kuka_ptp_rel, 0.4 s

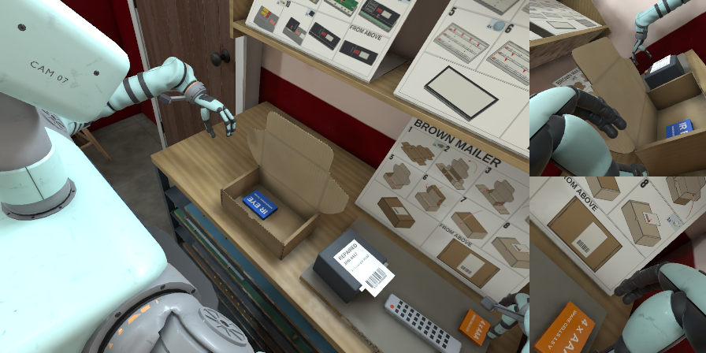R joints 32 71 -18 72 89 -66 20, 548 -538 947, 0 0 -100, 100 -6 0, 73, tips 13 -4 105, 18 81 106, 4 82 105. L joints 28 59 -12 103 136 -78 -16, 443 212 1018, -7 -47 -88, -41 82 -41, 40, tips 13 -13 104, 18 -65 105, 4 -66 106. Torso joints 277. Base. Camera 43 -311 1536, 52 45 -72, 71 -70 7

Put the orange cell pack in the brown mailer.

R: PTP_REL {A1 -0.02, A2 0.01, A3 -0.11, A4 0.46, A5 -0.28, A6 -0.02, A7 0.56}
L: PTP_REL {A1 -0.07, A2 0.03, A3 0.06, A4 0.04, A5 0.04, A6 0.00, A7 -0.02}
L: GRIP(40.2)
